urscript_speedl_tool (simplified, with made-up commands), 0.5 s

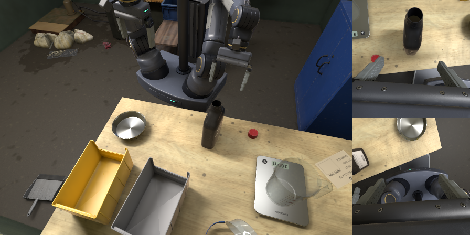R -147 384 641, 0 100 0, -84 0 54, 110. L 168 536 570, -21 87 -44, -90 1 44, 110. Camera 770, -3 79 61, 100 4 0

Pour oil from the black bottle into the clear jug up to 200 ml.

right: speedl(in_tool([0.000, 0.000, 0.000, 0.00, 0.00, 0.00]), a=5)
right: rq_move(0)
left: speedl(in_tool([-0.072, 0.004, 0.120, 0.01, 0.21, -0.05]), a=5)
left: rq_move(0)
